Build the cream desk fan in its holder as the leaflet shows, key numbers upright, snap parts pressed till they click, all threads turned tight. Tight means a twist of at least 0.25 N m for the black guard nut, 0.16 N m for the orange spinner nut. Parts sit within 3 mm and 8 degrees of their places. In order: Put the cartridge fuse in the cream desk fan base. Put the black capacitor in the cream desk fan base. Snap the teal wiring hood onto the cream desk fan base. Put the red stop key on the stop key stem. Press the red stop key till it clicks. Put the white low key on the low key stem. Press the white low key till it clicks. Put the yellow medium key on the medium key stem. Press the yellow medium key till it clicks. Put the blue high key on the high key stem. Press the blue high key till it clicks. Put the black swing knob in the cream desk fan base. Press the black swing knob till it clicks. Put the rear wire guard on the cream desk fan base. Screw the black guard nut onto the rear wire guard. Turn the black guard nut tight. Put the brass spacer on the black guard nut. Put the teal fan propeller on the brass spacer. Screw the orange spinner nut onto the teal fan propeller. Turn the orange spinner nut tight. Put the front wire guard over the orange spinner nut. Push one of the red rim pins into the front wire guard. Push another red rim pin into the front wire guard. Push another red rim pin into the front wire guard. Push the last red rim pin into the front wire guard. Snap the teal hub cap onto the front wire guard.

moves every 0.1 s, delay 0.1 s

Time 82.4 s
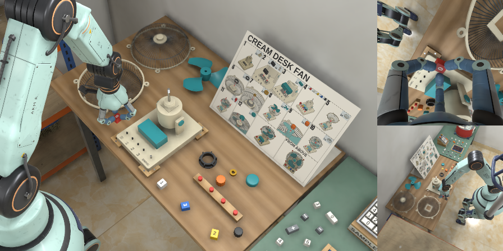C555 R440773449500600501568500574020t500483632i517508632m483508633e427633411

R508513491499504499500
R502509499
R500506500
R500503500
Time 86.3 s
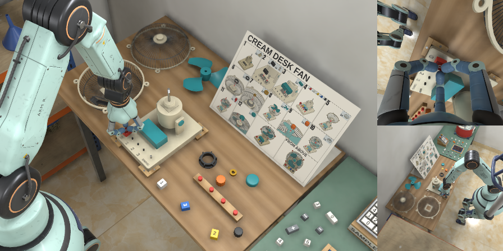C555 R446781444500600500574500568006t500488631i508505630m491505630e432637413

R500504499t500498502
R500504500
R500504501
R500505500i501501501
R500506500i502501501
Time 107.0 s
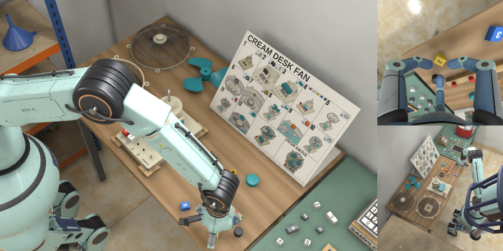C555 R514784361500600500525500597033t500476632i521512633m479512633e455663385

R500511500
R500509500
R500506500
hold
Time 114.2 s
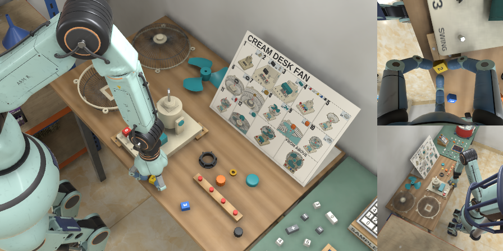C555 R468790405500600500600500503032t500476632i521512632m480511632e445644412

hold
Rt500506500i496497500m504498500
hold
Ri496497500m504498500
Rt500503500i496498500m504498500
Rt500498500i496498500m500500501
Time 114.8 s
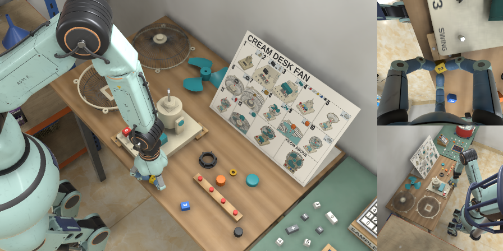C555 R468790405500600500600500503023t500481632i517509633m483510633e444644412

Rt500500499i498499499m502499499
Rt500502498i496498497m505497497
Rt500504498i495497496m507496496
R500497500500499500500t500502499i498499498m504497497
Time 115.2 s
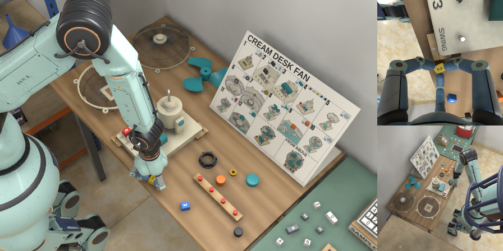C555 R468790405500600500600500503021t500480632i515508632m483510633e444644412

R500491500
R501489498500495500500t500503498
R501493494500490500500
R502499492500486500500
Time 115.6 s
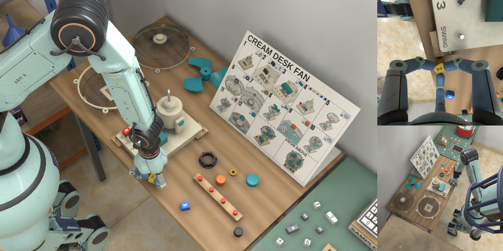C555 R468787404500600500600500509021t500480632i514508631m484510633e443641412

R502505491500485500500
R501508493500489500500
R500508495500494500500
R500506497499497500500
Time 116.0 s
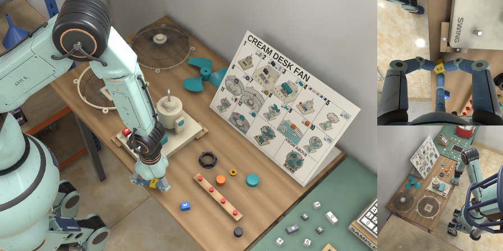C555 R469789401500600500596500527021t500480632i514508631m484510633e444643409

R501504499
hold
Ri499499500m503496497
hold
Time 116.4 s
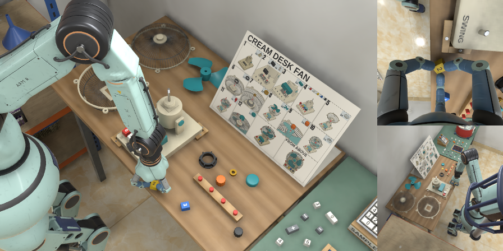C555 R469790400500600499596501529021t500480632i515508631m484510632e445644409

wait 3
R500500500t500502499m501498499
Rt500501500i499500500m501500500
R500499500t500498500i502501500m498501500
R500498500500499500500t500495500i504502500m496502500
R500493500t500496500i505503500
R500489500500496500500
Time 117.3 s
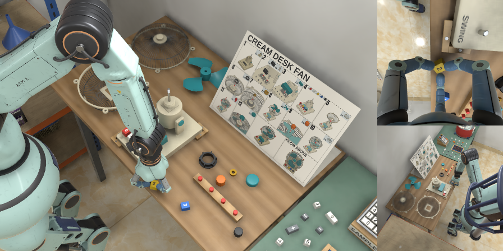C555 R469790400500600499596501529025t500478632i516509631m482511633e445644409

R500490500500484500500i503502501
R499494500500472500500m499500500
R500496500500468500500
R500497500500466500500
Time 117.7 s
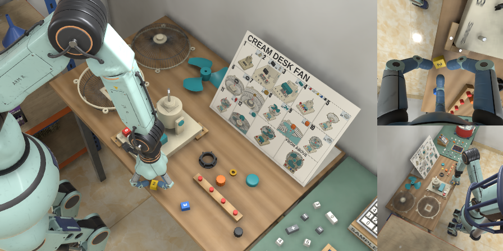C555 R469786400500600499586500550031t500476632i520512632m480512633e442641409

R500497500500466501500
R500496500500467501500
R500496499500470500500
R500497499500474500500
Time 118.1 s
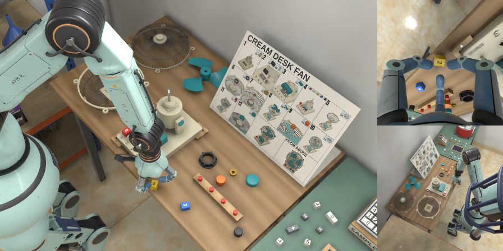C555 R469784400499600500551500586032t500476632i520512632m480512633e441639409

R500498500500482500500
R500499500500490500500
R500500500500495500500
hold
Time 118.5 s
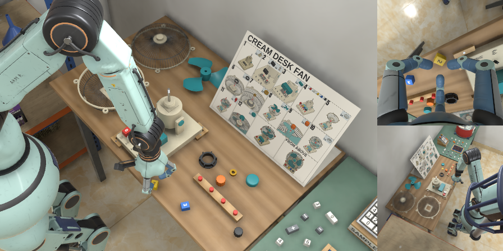C555 R469783400500600500524500597032t500476632i520512632m480512633e440639409

hold
hold
hold
R500505500
R500510499
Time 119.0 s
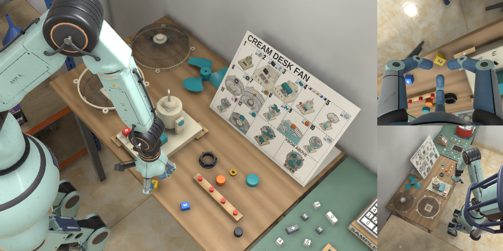C555 R469783400500600500523500597032t500476632i520512632m480512633e440639409

R500512499
R500513499
R500510500
R500506501
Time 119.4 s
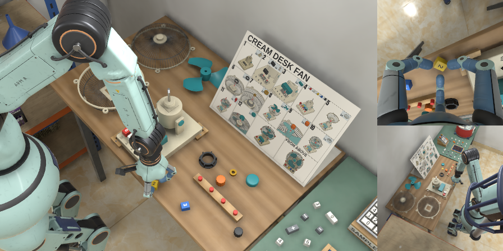C555 R469789400499600500523500597032t500476632i520512632m480512633e444643409

R500502500500499499500
R500501500
R500501500500500500500
hold
